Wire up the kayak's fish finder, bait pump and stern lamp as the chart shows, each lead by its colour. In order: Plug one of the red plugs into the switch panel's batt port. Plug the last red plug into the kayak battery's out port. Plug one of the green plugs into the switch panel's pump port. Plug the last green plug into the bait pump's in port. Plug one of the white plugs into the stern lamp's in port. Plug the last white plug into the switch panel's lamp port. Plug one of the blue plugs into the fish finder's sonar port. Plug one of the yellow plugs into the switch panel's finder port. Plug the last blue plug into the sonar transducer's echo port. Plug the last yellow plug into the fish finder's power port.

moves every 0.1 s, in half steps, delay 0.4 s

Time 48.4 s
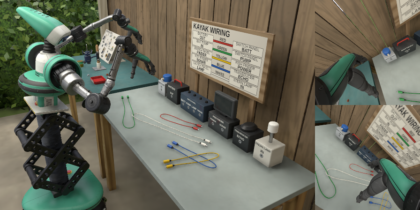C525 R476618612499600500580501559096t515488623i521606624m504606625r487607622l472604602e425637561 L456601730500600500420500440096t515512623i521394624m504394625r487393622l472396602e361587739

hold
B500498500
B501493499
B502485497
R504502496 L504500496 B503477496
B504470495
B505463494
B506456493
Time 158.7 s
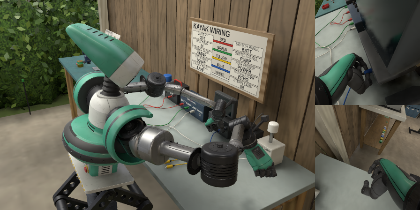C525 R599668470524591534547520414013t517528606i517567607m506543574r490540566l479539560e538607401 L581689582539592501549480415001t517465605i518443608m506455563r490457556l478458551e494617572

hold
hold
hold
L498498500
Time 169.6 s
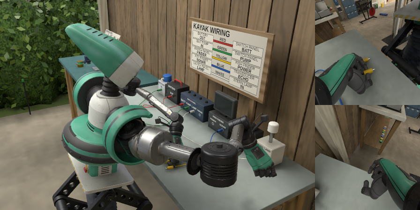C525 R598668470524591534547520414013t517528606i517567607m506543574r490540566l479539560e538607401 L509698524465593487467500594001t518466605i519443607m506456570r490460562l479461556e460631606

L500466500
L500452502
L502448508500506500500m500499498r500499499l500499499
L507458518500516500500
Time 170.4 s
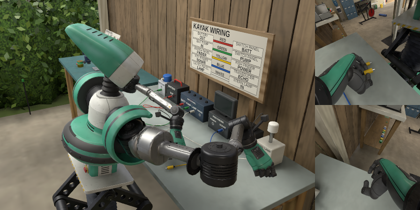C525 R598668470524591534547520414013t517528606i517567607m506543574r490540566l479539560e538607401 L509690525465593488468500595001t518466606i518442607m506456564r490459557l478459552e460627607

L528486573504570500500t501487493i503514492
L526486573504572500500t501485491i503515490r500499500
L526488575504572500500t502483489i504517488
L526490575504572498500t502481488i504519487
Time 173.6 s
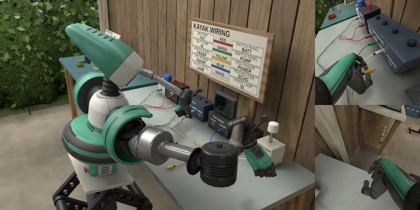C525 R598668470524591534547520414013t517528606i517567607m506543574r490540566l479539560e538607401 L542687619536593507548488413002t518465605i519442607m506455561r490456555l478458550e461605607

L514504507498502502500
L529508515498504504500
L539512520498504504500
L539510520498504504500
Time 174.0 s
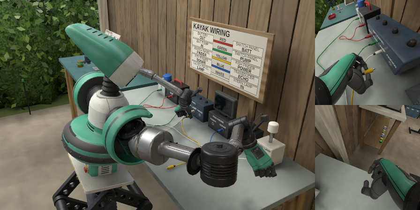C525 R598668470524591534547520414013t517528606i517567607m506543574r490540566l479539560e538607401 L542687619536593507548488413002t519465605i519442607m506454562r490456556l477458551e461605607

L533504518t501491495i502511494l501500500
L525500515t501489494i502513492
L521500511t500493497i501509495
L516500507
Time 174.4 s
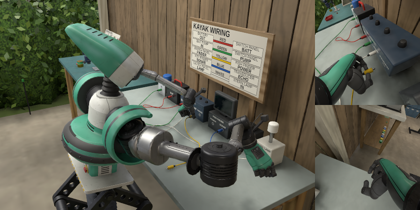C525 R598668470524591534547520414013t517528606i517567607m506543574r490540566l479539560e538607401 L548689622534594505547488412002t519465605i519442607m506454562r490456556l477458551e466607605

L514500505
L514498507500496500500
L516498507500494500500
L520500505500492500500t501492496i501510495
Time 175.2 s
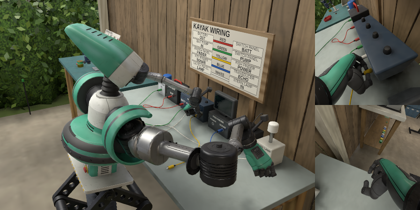C525 R598668470524591534547520414013t517528606i517567607m506543574r490540566l479539560e538607401 L555689626533594505549488414002t517465605i519442607m506454562r490456556l478458551e473611600

Lt504482489i504519487
hold
hold
L508500504500504500500
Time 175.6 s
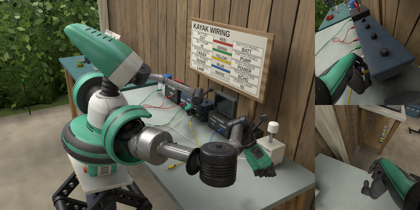C525 R598668470524591534547520414013t517528606i517567607m506543574r490540566l479539560e538607401 L557689627532594506552488415001t516465605i519442607m506454562r490456556l478458551e475612598

L504500502500508500500
L498500498500510500500
L496498496500508500500
L496498496
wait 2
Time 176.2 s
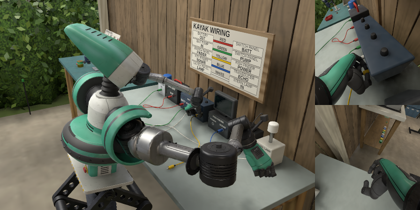C525 R598668470524591534547520414013t517528606i517567607m506543574r490540566l479539560e538607401 L557689627533594506550488414001t516464605i519442607m506454562r490456556l478458551e475612599

R496500506500496500500 L500498498t501486492i503515491
R493500518500488500500 Lt500495497i501506497
R482502547498472498500 Lt500501500i501500500
R472504575496456496500 L500498500t500502500i500499500
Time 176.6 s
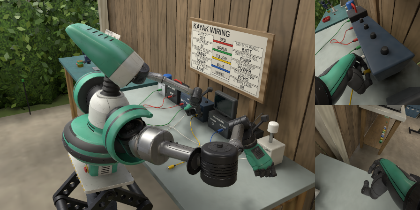C525 R599668470524591534547520414013t517528606i517567607m506543574r490540566l479539560e538607401 L556689627533594505547488412001t518464605i519442607m506454562r490456556l478458551e473611600

R463506598496442494500 L500490500t500502500i500499500
R457506606496436494500 L496478498t500502500i500499499
R451508607496434494500e522486535 L484460491t500505500i500495499m500501502r500501501l500501501
R445508605498434494500 L467450484t500505501i499493500m500502506r500503503l501503503
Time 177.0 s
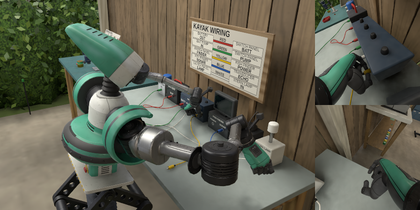C525 R596669477520591536558519421013t517528606i517567607m506543574r490540566l479539560e538607402 L556689627533594505547488412003t518466605i519440608m506454562r490456556l478458551e473611600

R439510603498434494500 L447458473500500498500i499495501m500502507r500504505l500501504
R431514601500432494500 L428470463498500498500m500501507r500502506l501502504
R425516598500432494500e518496539 L418470458496498496500m500500506l501501505e428466534
R418518592502432494500e516496541 L418460458496498492500t499501500e423466532
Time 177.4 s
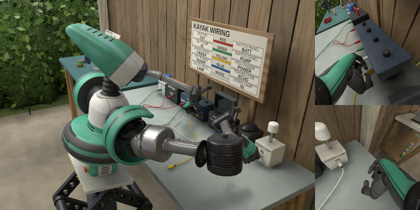C525 R586671498506592539587514453013t517528606i517567607m506543574r490540566l479539560e543605408 L554684626533594505546488412009t518470605i519437607m506455563r490457556l478459551e471608601

R408520587502434492500e516496545 L422452458496498490500r500500502l500500503
R400522583502434492500 L428454461496498490500m500500501r500500502
R394524581504432494500 L449466472496498494500r500500502
R388530578504432496500 L469486485496498498500r500500502l500500501
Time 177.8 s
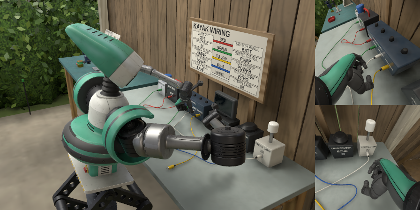C525 R574673516493592537599511491013t517528606i517567607m506543574r490540566l479539560e547604417 L543678619535593504546486412012t518472606i518433608m506457572r490460562l479461556e459601607

R384530576504434496500 L490494494
R379530572506434496500e514508575
R383528566506438496500
R395526555504446496500
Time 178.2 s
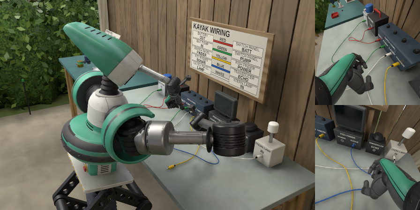C525 R550679534479593531590506543013t517528606i517567607m506543574r490540566l479539560e550604427 L528668611542591502546481414013t517473606i518433608m506457574r490460565l479461559e444596612

R426514540504462498500
R457508520504478500500
R484502507
hold
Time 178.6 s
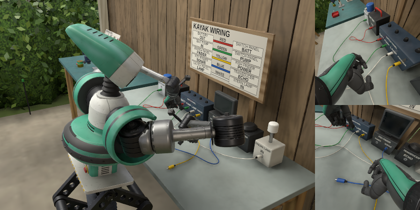C525 R526685548470593522563502578013t517528606i517567607m506543574r490540566l479539560e553606442 L528668611541591502547480414013t517473606i518433608m506457574r490460566l479461560e442598612

hold
R500500500500500500500
hold
R496502502
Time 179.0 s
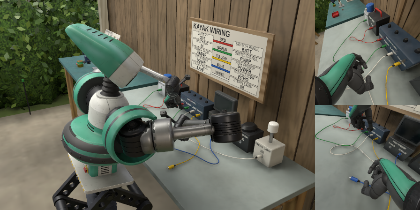C525 R518686552468593519551500586013t517528606i517567607m506543574r490540566l479539560e553607449 L528668611542591502547480414013t517473606i518433608m506457574r490460566l479461560e442598612

R490506504
R478518509
R463532516498498500500
R459536518
R469528514
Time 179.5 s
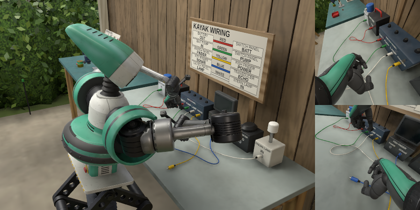C525 R518687552468593519551500586013t517528606i517567607m506543574r490540566l479539560e553608450 L528668611542591502547480414013t517473606i518433608m506457574r490460566l479461560e442598612

R484522507
R494520502
R498522500
R500520498
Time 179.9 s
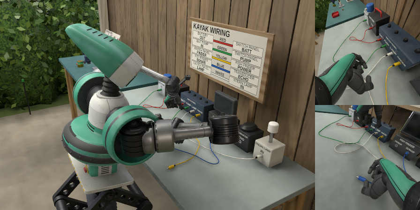C525 R512692555468593518550501586013t517528606i517567607m506543574r490540566l479539560e553613455 L528668611541591502547480414013t517473606i518433608m506457574r490460566l479461560e442598612

R500516498
R500508500
R500504500
hold
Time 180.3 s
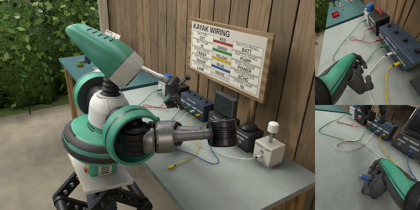C525 R509697556468593518550500586013t517528606i517567607m506543574r490540566l479539560e553617457 L528668611542591502547480414013t517473606i518433608m506457574r490460566l479461560e442598612

hold
hold
R500500500
hold
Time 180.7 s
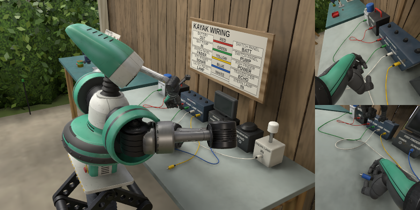C525 R509699555468593518550500586013t517528606i517567607m506543574r490540566l479539560e553619458 L528668611542591502547480414013t517473606i518433608m506457574r490460566l479461560e442598612

R500502500
hold
R500502500
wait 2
R498502500t500505500i501496500
R496502502
Ri501496500
Ri500496501
Ri500496501
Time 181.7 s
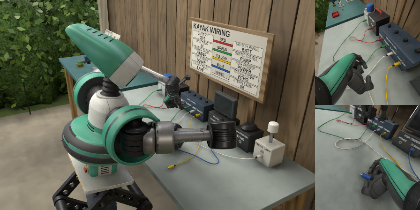C525 R509699555468593518550500586012t518528606i517567607m506543574r490540566l479539560e553620458 L528668611542591502547480414013t517473606i518433608m506457574r490460566l479461560e442598612

Rt500501500i500495500
Rt500503500i501495500
Rt500503499i500496498
Rt501512494i502489493m500500497r500500498l500501498
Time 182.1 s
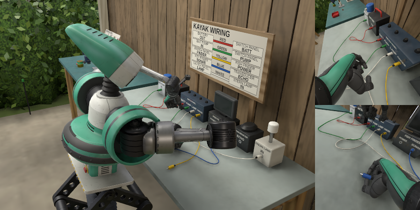C525 R509699556468593518550500586005t518533606i518561608m506543574r490540566l479539560e553620458 L528668611542591502547480414013t517473606i518433608m506457574r490460566l479461560e442598612

Rt502520488i504482487r500500497l501500497
Rt503521487i505481487m500500497r500500497l501501497
Rt502518490i503483490m500500497r500500497l501501497
Rt502513494i503487494m500500497r500500497
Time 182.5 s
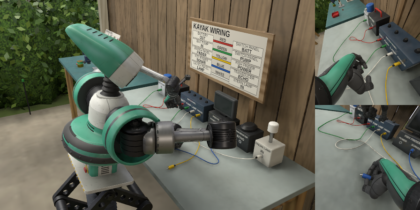C525 R509699556468593519550500586003t518533606i518558608m506543574r490540566l479539560e553620458 L528668611542591502547480414013t517473606i518433608m506457574r490460566l479461560e442598612

R498496500t501509496i502491496m500500497r500500497l500500498
R500492500t501511494i502488494m500500497r500500497l500500498
R500478500t501511494m500500497l500500498
R500460500t501510495i502490495m500500497r500501497l500501498
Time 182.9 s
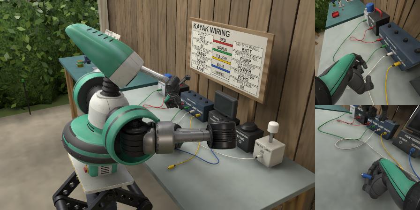C525 R509699556468593518550500586000t518535605i519558607m506543569r490540562l479540556e553620458 L528668611542591502547480414013t517473606i518433608m506457574r490460566l479461560e442598612

R502448500500502500500m500500497l500501498 L500498500
R508450498500508500500m500501498
R524458495498520502500r499501499l500501499
R544470490498538502500
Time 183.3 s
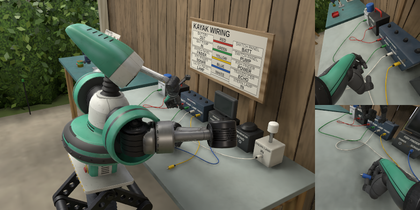C525 R509698556468593518550500586001t518535606i518558608m506544566r491540559l479540553e553619458 L528668611542591501547480414013t517473606i518433608m506457574r490460566l479461560e442598612

R564476489496552504500t501511495i502489494r499502499e501492484
R573480486496560504500e500492490
R579480486496566504500t502513493i503487492
R577484484496568504500t502515491i503485490
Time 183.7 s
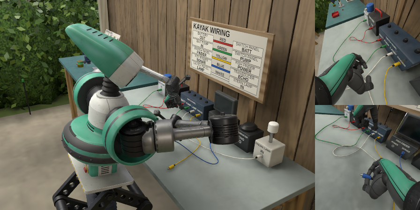C525 R512687555469593521559501581002t518535606i518558608m506544563r490541557l478542551e553613455 L528668611542591502547480414013t517473606i518433608m506457574r490460566l479461560e442597612

R577486484496568506500t502517490i504483489
R579488486496566506500t502519488i504481487
R579492486496566506500t503521487i504480486
R577496486498566506500
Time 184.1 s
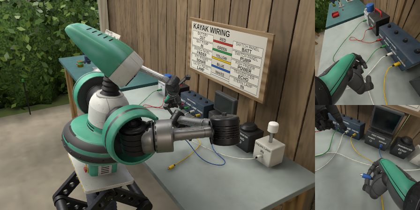C525 R528683553478593530587505549001t518535606i518558608m506544563r490543556l478542551e553612452 L528668611542591502547480414013t517473606i518433608m506457574r490460566l479461560e442597612

R578500488500568506500
R578504488500568506500t503520488i504481488m500501499
R578506488500566506500t503520487i504481487
R577508486500566506500t503521486i505480486
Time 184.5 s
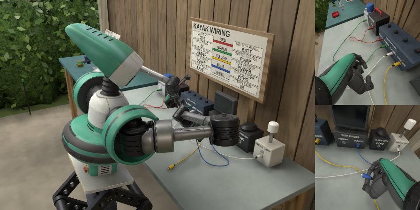C525 R544681550489593536599510505001t518535605i519557607m506544563r490543556l478542551e553612454 L528668611542591502547480414013t517473606i518433608m506457574r490460566l479461560e442597612

R577512486502566506500t502520488i504481488
R578516488502566506500t502520487i504481487
R574516488504564504500t503521486i505480486
R568514491504558504500
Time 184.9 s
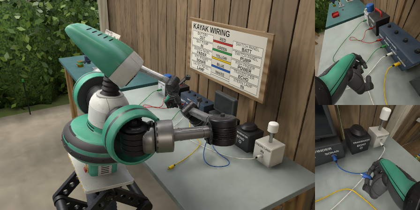C525 R561682548503592539590514459001t518535605i518557607m506545562r490543556l478542551e553615458 L528668611542591502547480414013t517473606i518433608m506457574r490460566l479461560e442597612

R552512491502544502500
R532508494502528502500
R516502497502514500500
Rt502517490i504483489
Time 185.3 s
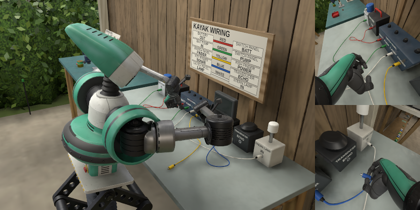C525 R577685546517592536562518424001t518535605i518557607m506545562r490543556l478542551e551619464 L528668611542591502547480414013t517473606i518433608m506457574r490460566l479461560e442597612

R500500500500500498500t501513493i503487492m500500499r500501498l500501499
R498500500t501509495i502490495
Rr500501499
Rm500500501r500500501l500499500
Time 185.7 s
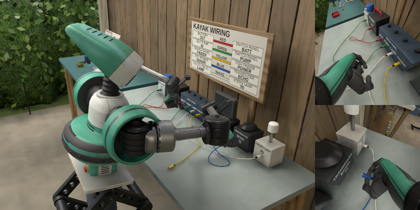C525 R583687545522592534547520414001t518535605i518558607m506545562r490543556l478542551e550621469 L528668611541591502547480414013t517473606i518433608m506457574r490460566l479461560e442597612

hold
R502500500
R506504504
R516510509500502502500
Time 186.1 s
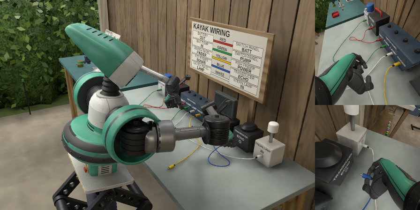C525 R583687545523591534547520414002t518535606i519558608m506545561r490543555l478543550e550621469 L528668611542591502547480414013t517473606i518433608m506457574r490460566l479461560e442597612

R529518517498504502500
R535518518498504502500
R533514518t501511495i502489494l501500501
R529506515t501513493i502487492
R523502513t502516491i503485491
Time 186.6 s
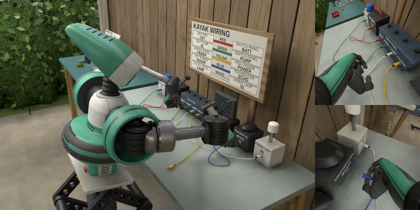C525 R585688546522592533547520414002t518535606i519558608m506545562r490543556l477542550e549622470 L528668611542591502547480414013t517473606i518433608m506457574r490460566l479461560e442597612

R518500509t502515492i501486491
R514500507500502500500t502511494i498490494m500500499r500500499l500500499
R514500507500504500500t502510495i500491495
R512500509500506500500m500499500
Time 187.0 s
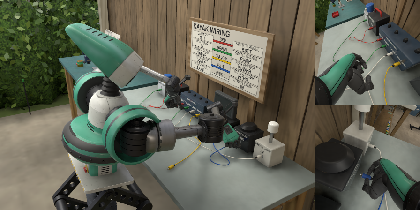C525 R591691549522592532545520413002t518534606i520557608m506545562r490543556l478542551e546624477 L528668611541591502547480414013t517473606i518433608m506457574r490460566l479461560e442597612

R515498511500506500500m500500501l501500501
R517500511500508500500t503512494i502488494
R519500511500506500500t504514492i503486492r500500501
R519500511t504516491i503484491
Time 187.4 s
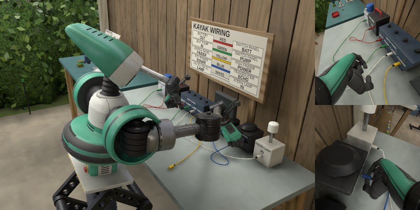C525 R594691551522592532545520413002t517534606i518557607m506545562r490543556l478542550e544624481 L528668611542591502547480414013t517473606i518433608m506457574r490460566l479461560e442597612

Rt505518489i504482489
Rt505520489i505480487
Rt505521488i504479486
R512500505
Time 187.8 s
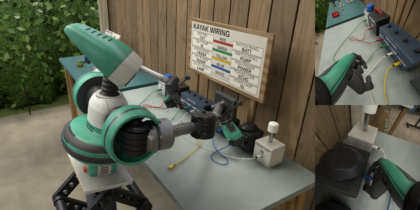C525 R596691553523592530540520410002t516535605i518558607m506545563r490543556l478542551e541625486 L527668610542591502547480414013t517473606i518433608m506457574r490460566l479461560e442597612

hold
hold
R508500504500496500500
R502498500500492498500
R498498496500492498500
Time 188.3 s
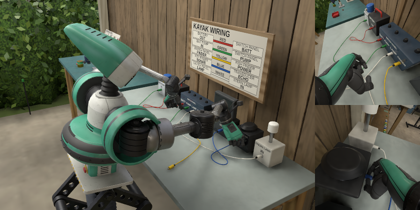C525 R597691553523592530539520410001t515536605i519558607m506545563r490543556l478542551e540625487 L527668610542591502547480414013t517473606i518433608m506457574r490460566l479461560e442597612

R496498494500492500500
R496498496
R496498498500498500500
Rt503517489i503483488r500500499l500500499
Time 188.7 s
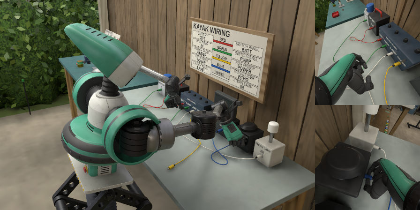C525 R597691553523592531542520411001t516536605i519558607m506545563r490543556l478542551e541625485 L527668611542591502547480414013t517473606i518433608m506457574r490460566l479461560e442597612

R498498498i503483489
Rt503519488i504481487
Rt501510494i501490494
Rt499500500i500499500r500500501l500500501
R498498498t500499500i501501500
Rt500499500i501501500
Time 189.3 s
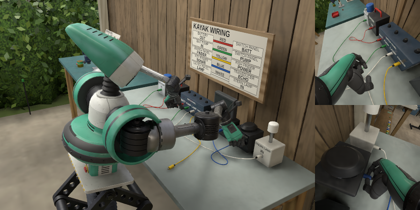C525 R596691552522592532544520413001t517535606i519558608m506545563r490543556l478542550e543624482 L528668611541591502547480414013t517473606i518433608m506457574r490460566l479461560e442597612

Rt500498500i500501499
Rt500497500i500502499
Rt500493500i499508500m500499504r500499502l501498502
Ri499507500m500498507r500500504l500499503
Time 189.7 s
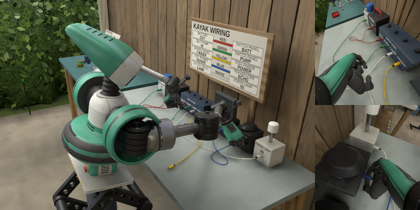C525 R596691552522592532544520413004t517534606i519559608m506545563r490543556l478542551e543624482 L528668611542591502547480414013t517473606i518433608m506457574r490460566l479461560e442597612

Rt500497500i499504500m500498507r500499504l500499504
Rm500500506
Rm500500505r500497504l501498504
R502500500r500498504
R500492500r500499504l501499503
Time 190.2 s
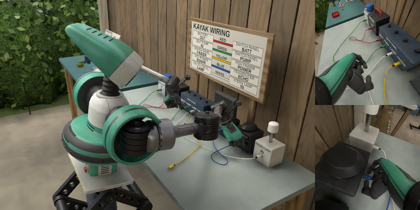C525 R596691552522592532544520412013t517527606i518566608m506544567r490542558l478540553e543624482 L528668611542591502547480414013t517473606i518433608m506457574r490460566l479461560e442597612

R498480500
R488464493
R469454481
R454456466r500500501 L500500496500498500500
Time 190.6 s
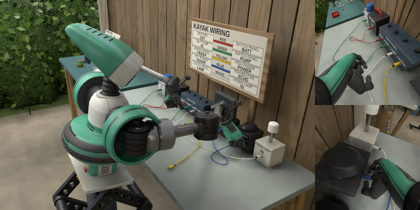C525 R596691552522592532544520412014t517527606i518567608m506543574r490540563l478539558e543624482 L528668611542591502547480414013t517473606i518433608m506457574r490460566l479461560e442597612

R445470447 L498500492502492500500
R458480422500498500500 L497500478502480500500
R481478397 L498502458502462502500
R502472378500498500500 L499504440502446502500
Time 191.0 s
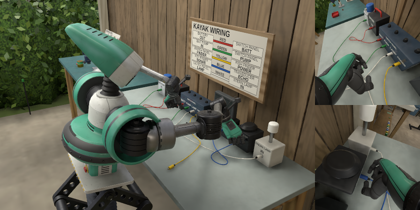C525 R595686551522592532544520412013t517527606i518567608m506543574r490540565l479539559e546621478 L528668611542591501547480414013t517473606i518433608m506457574r490460566l479461560e442597612

R508470367 L499504432504434504500
R509470363500500500500 L496504428504430504500e586500460
R507468365500498498500 L496504428502430504500
R508468369500498498500 L496506428500430504500e572502454
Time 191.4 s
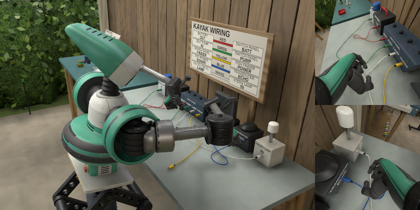C525 R586679536523592533545520413013t517527606i518567608m506543574r490540566l479539559e552617460 L527668607541591508558481421013t517473606i518433608m506457574r490460566l479461560e448597611

R506470378 L497508430500430504500e568500451
R505478404500500500500 L499508430500430504500e558508455
R505486440 L499508430500430504500e550520462
R503494472 L499510432498430504500e540524468
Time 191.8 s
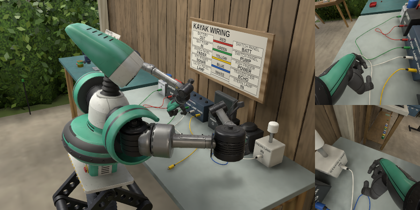C525 R588673509524591534546520414013t517527606i518567608m506543574r490540566l479539559e552613433 L527669593530591527588484456013t517473606i518433608m506457574r490460566l479461560e465597603

L499512434498430504500
L499510434498430504500
R500500500 L497514432498430504500
L497514432496430502500
